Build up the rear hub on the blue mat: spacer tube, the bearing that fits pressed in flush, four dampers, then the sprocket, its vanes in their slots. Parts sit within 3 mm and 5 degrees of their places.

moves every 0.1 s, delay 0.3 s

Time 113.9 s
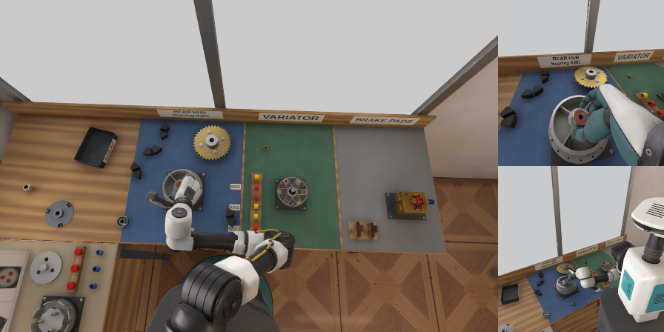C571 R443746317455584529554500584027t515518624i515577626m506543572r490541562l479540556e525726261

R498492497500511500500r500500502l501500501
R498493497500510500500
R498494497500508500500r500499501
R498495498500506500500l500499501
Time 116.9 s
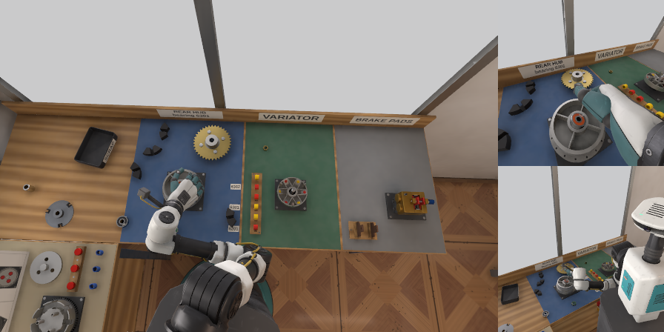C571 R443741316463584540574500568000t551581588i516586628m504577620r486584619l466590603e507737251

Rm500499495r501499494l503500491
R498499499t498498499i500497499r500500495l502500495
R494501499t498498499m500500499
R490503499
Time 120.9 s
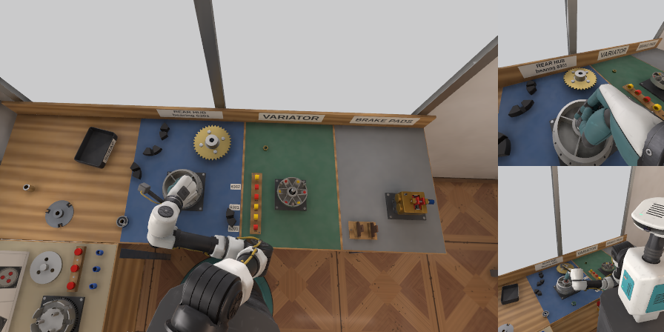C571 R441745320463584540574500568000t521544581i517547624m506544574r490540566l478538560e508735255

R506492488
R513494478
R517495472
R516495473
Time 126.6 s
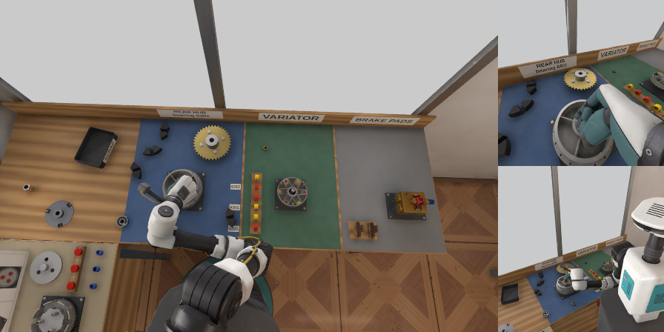C571 R442745321463584540574500568000t521544581i517547624m506544574r490540566l478538560e508735256

R512494478
R516495472
R515495473
R509496483
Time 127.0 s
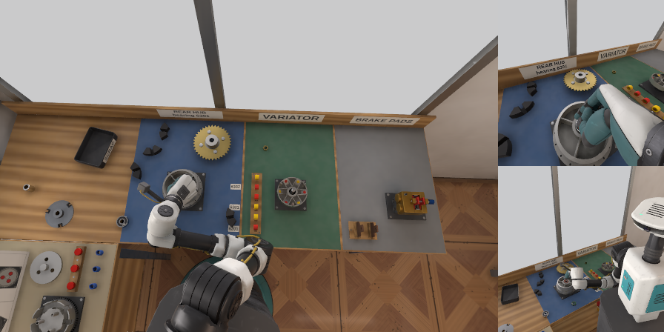C571 R442743319463584540574500568000t521544581i517547624m506544574r490540566l478538560e509735255

R502498494
hold
hold
hold
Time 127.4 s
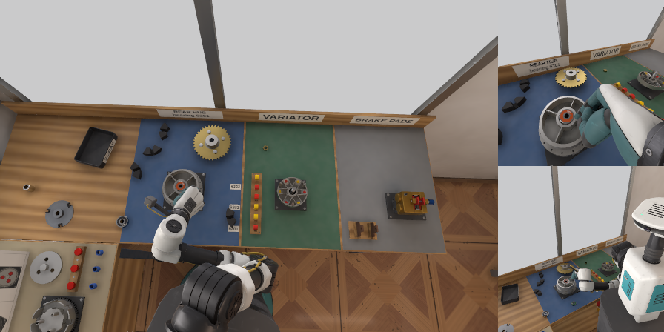C571 R448741310463584540574500568000t521544581i517547624m506544574r490540566l478538560e512736243

hold
R483503510
R469507520
R473508517
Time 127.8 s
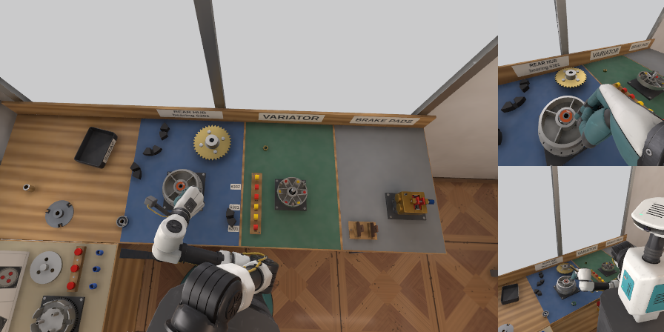C571 R449741310463584540574500568000t521544581i517547624m506544574r490540566l478538560e512736243

R488507507
R498506499
R501505498
R501504498
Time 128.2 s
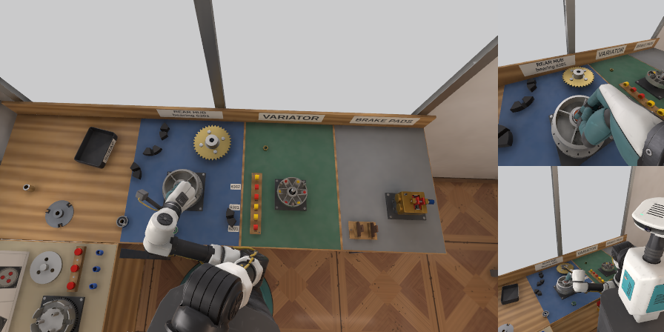C571 R440744316463584540574500568000t521544581i517547624m506544574r490540566l478538560e504738248

R499501500
R498494500
R501487497
R515485487
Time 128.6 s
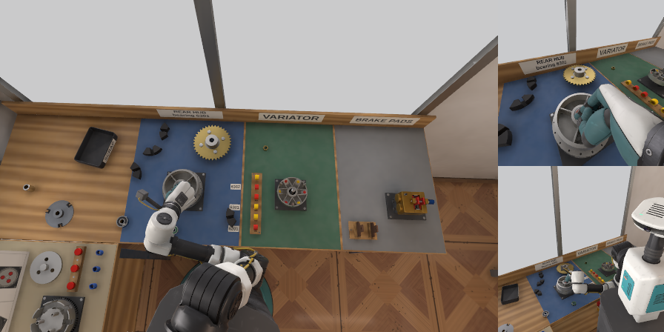C571 R440746316463584540574500568000t521544581i517547624m506544574r490540566l478538560e505738247

R528487478
R523492482
R509496492
hold
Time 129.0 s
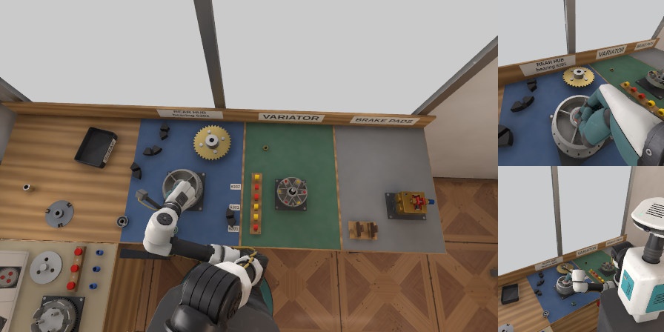C571 R442743314463584540574500568000t521544581i517547624m506544574r490540566l478538560e506738246

hold
hold
hold
R493499506
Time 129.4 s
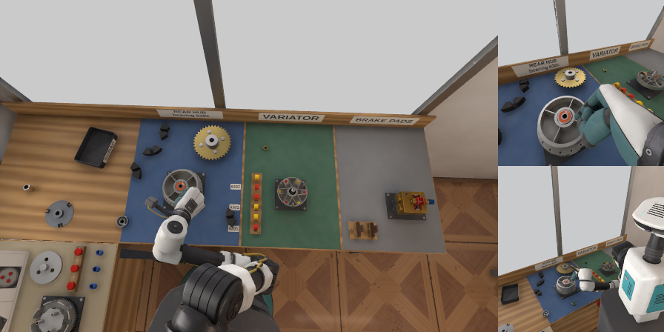C571 R449741309463584540574500568000t521544581i517547624m506544574r490540566l478538560e512736243

R487499512
R484499514
R487499512
R492498506
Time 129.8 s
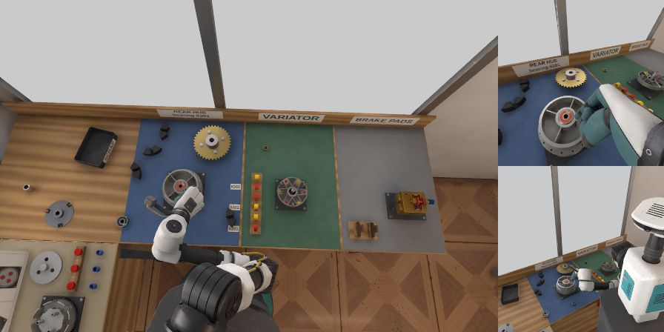C571 R448741310463584540574500568000t521544581i517547624m506544574r490540566l478538560e512736244

R497498501
hold
hold
hold
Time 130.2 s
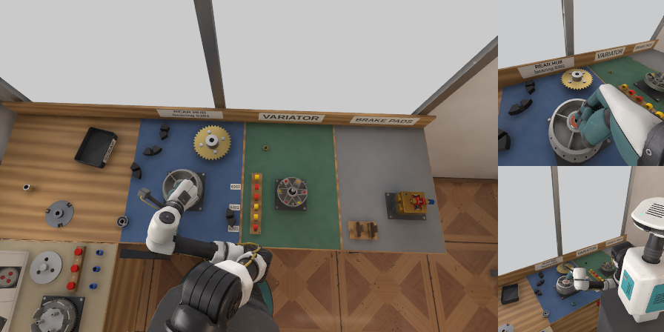C571 R443741316463584540574500568000t521544581i517547624m506544574r490540566l478538560e508737251

R499505499
R499510499
R499512499
R499509499
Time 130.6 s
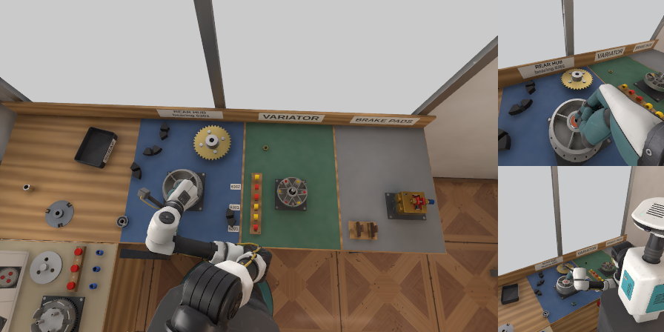C571 R443741316463584540574500568000t521544581i517547624m506544574r490540566l478538560e507737251

R499507499
R499506499
R499507500
R498508501
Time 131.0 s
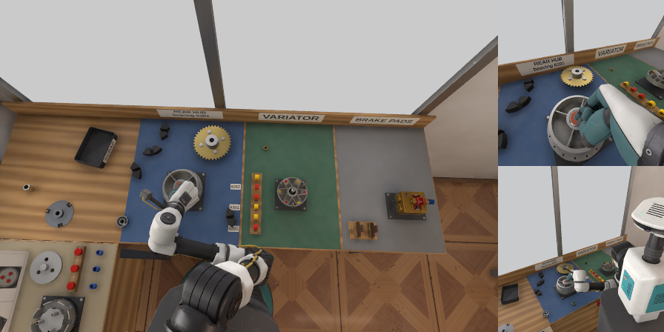C571 R443746316463584540574500568000t521544581i517547624m506544574r490540566l478538560e509737248

R498510502
R497512503
R496514503
R495515502
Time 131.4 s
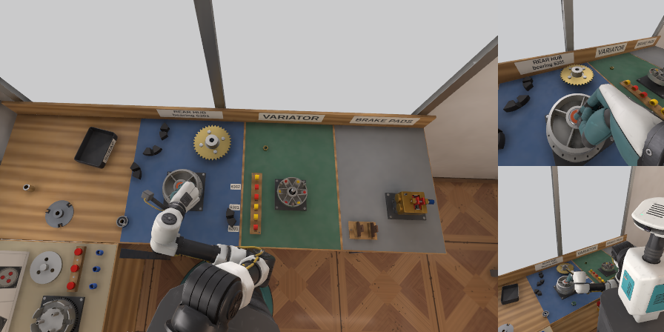C571 R443748316463583541574500567000t521544580i518546624m506544574r490540566l478538560e510736248

R494516502
R494518502
hold
Ri499507502
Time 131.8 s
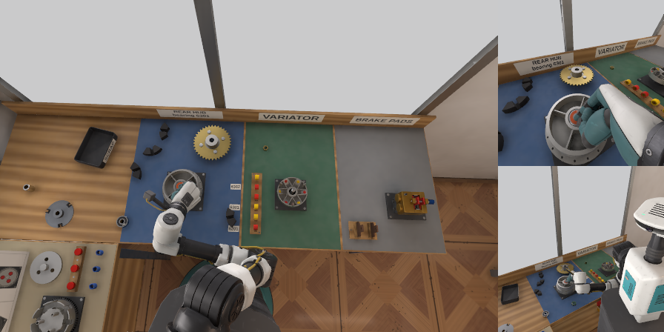C571 R444749317462583542574500567000t521543580i518543623m506544574r490540566l478538560e511736248

hold
Ri499508503
R497500501500500500500i498509503
Ri498510503
Ri498511503
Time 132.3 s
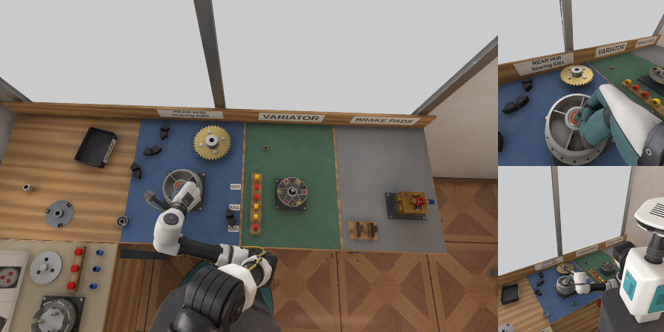C571 R444749317462583542574500567000t521543581i518542622m506544574r490540566l478538560e511736249

Ri498514504
Ri498514504
R498501501i498512504
R498500501i498513504
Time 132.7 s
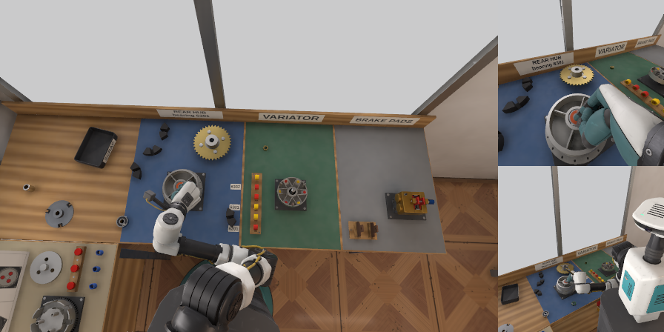C571 R444749316462583542574500567000t521543581i518543623m506544574r490540566l478538560e511736249

R498500500i498515504
R498499499
R499499499
R500499499i498515504
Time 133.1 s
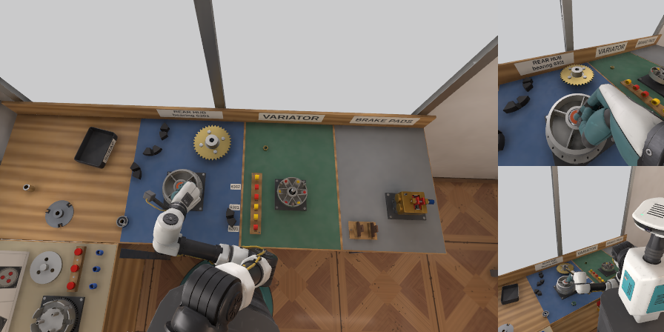C571 R444749316462583542574500567000t521544581i518545623m506544574r490540566l478538560e512736248

R500494499501501500500i497515504
R500485499502503500500
R500473499504505502500
R500461499506507504500
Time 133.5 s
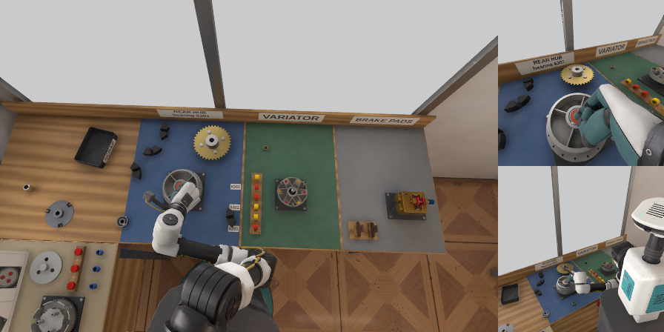C571 R443748316462583541574500568000t521544581i517547624m506544574r490540566l478538560e511736247

R500464498505508504500i501496499
R498470498505508503500i501492498
R497479498504506502500i501491498
hold
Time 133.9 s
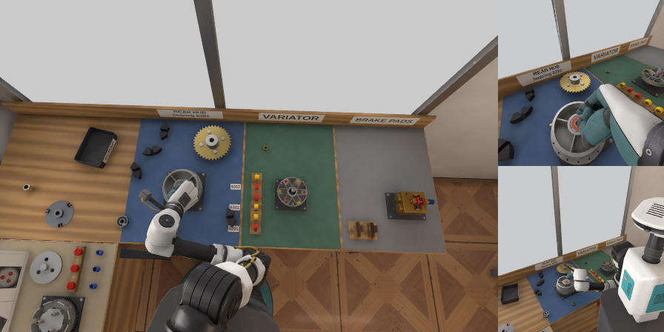C571 R444738316462579548579500562000t521544581i515559627m506544574r490540566l478538560e507737248

R499497499
hold
hold
hold
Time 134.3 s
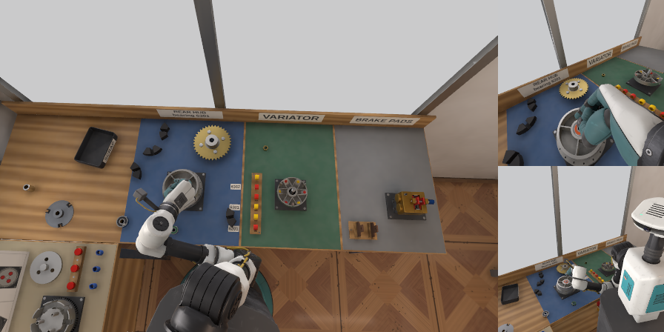C571 R443731316464576554583499556000t521544581i517548625m506544574r490540566l478538560e499739247

hold
R499499499
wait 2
B500504500
B500515500
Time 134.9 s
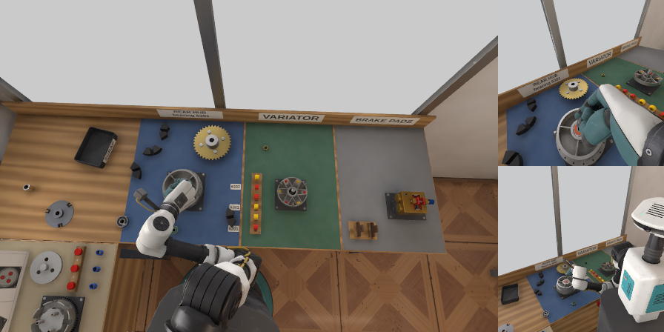C571 R444731316464576554583499556000t521544581i517548625m506544574r490540566l478538560e499739247

B500530501
R497496494 B500541502
B500543503
B500535502
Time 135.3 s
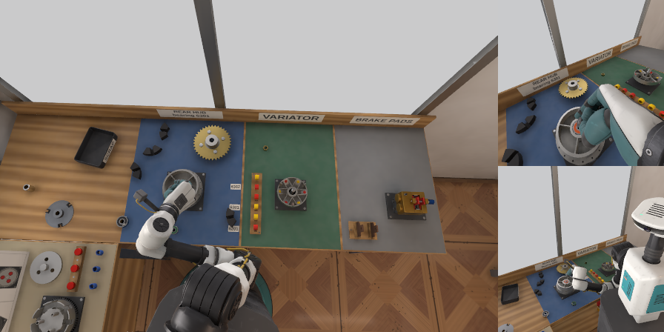C571 R443731314464576553583500556000t521544581i517548625m506544574r490540566l478538560e498739245

B501520501
hold
hold
hold
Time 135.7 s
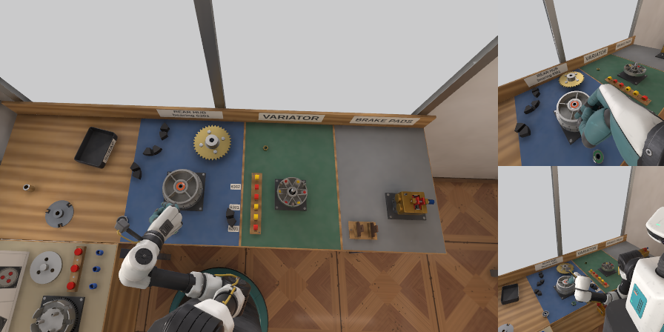C571 R434730294464576554582499557000t521544581i517548625m506544574r490540566l478538560e491739229

hold
hold
hold
hold
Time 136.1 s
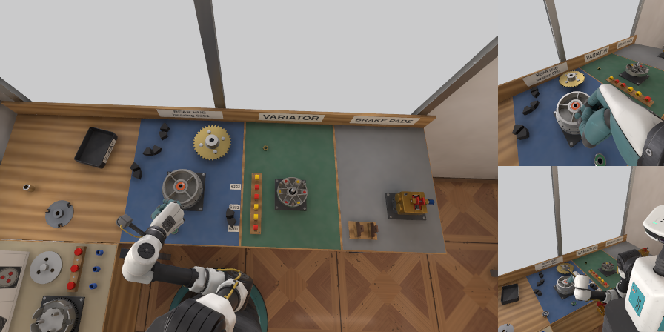C571 R436731299463576553582500557000t521544581i517548625m506544574r490540566l478538560e492739231

hold
hold
hold
hold
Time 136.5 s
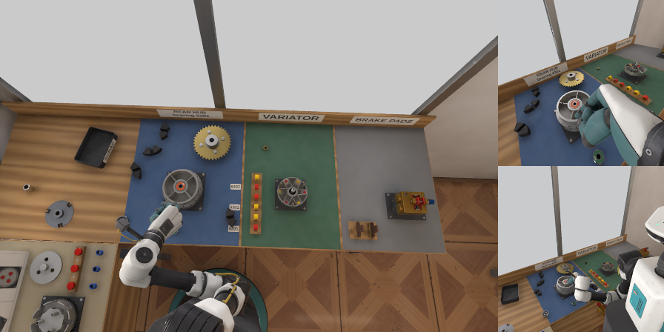C571 R435730296463576554582499557000t521544581i517548625m506544574r490540566l478538560e491739229

Rt500500507i499508502
Rt498492529i497527504
Rt496468542i498545502
Rt495451533i499546497l500501500
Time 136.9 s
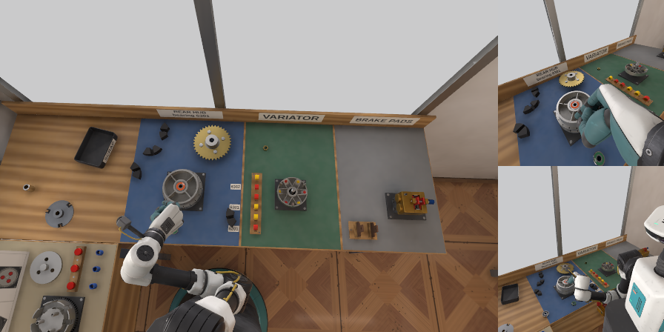C571 R435731297463576554582499557000t521544581i517549625m506544574r490540566l478538560e491739229

Rt497455513i501530495l501501500
Rt498473499
hold
hold
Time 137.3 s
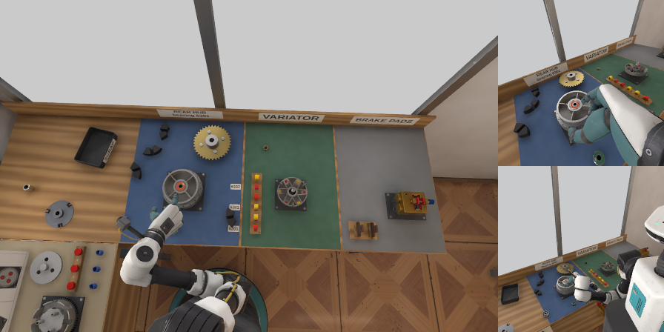C571 R435731297463576554582499557051t516505626i515598626m506544575r490540566l478539560e491739229

R490505507501499501500t500506501i500495502
R480512516502497502500t500511501i500489501
R471519525503496502500t500514501i500489501
R466522530503495503500t500512500i500488500
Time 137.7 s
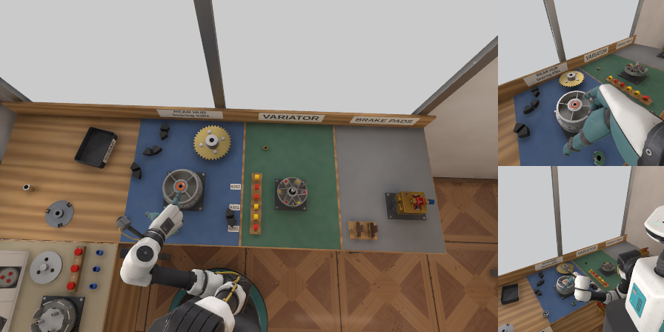C571 R435731297463576554582499557071t515489623i515605624m506544575r490540566l479539560e491739229

R463524532503495503500t500505500i500497500
R463524532504494503500t500513500i500485500m500500498r500501499l500500499
R463524532504494503500t500504500i500495500m500500499r500501500l500500499
R464524532504494504500t500501500i500499500r500500501
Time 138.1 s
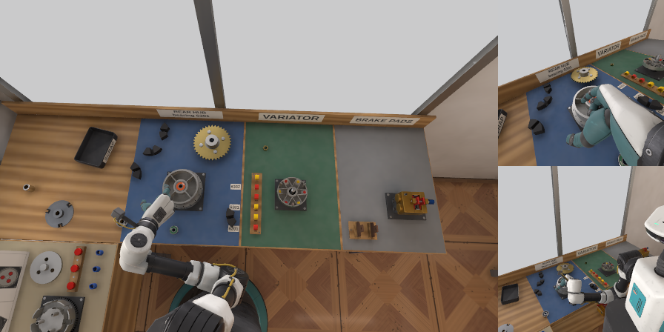C571 R423739308458573554579500562047t515505625i515590625m506544575r490540566l479539560e489738235

R467522529503495504500t500498500i500502500m500500501l500500501
R471519525503496503500
R477514519502497502500
R483510514502497502500
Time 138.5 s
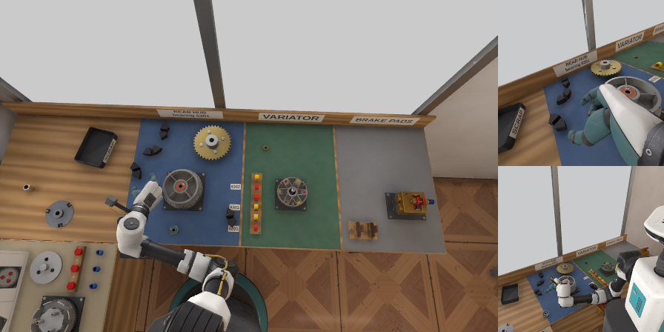C571 R408750322450568554574500568039t515510625i515585626m506544573r490540566l479539559e481738241

R491504507
hold
hold
hold
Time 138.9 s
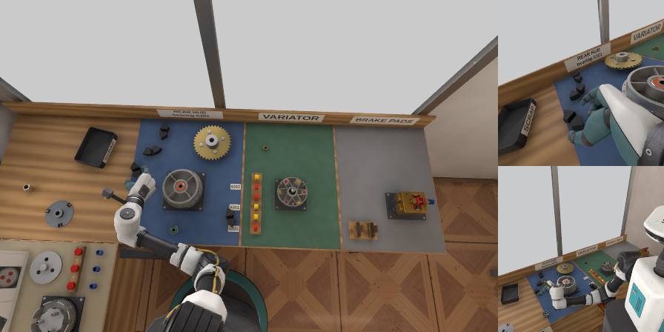C571 R399756330446565554571500571039t515510625i515584626m506544574r490540566l478539560e474737244

hold
hold
R494503509t500504500i500496500
R490508518
R489510520i500495500
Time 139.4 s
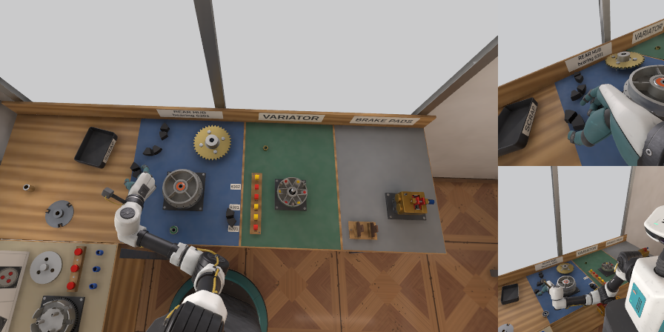C571 R399756330446564554571500571039t515510625i515584626m506544574r490540566l478539560e474737244

R491510515t500503500i500495500
R494509510t500503500i500495500
R497507505t500504500i500495500
R499505502t500504500i500495500
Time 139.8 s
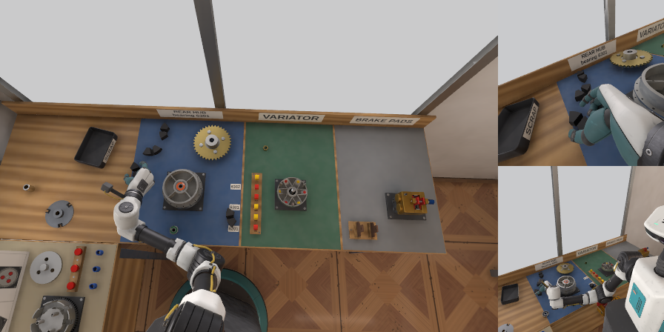C571 R396759336446564554571500571034t515513625i515580626m506544574r490540566l478539560e469735248

R499503500t500504500i500495500
Rt500505500i500494500
Rt500505500i500494500
R500499499t500505500i500494500
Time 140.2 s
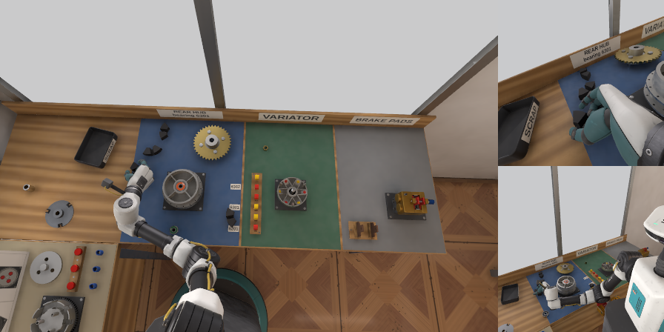C571 R394763340446564554571500571026t515517625i516573626m506544574r490540566l478539560e466735249

Rt500506500i500494500
Rt500506500i500494500
Rt500504499i500496499r500500499l500500499
Rt501508498i501492497m500500498r500500497l500500498
